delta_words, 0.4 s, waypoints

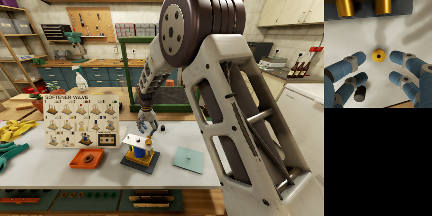R -79 479 506, -1 100 0, -93 -1 37, 34, tips 18 -25 147, 18 25 146, -18 25 147, -18 -25 147. Camera 551, 0 54 84, 100 0 0

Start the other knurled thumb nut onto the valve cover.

R down 29 away 3 tipaway 1 ccw 15 open 1t500500500i500500500m500500500r500500500
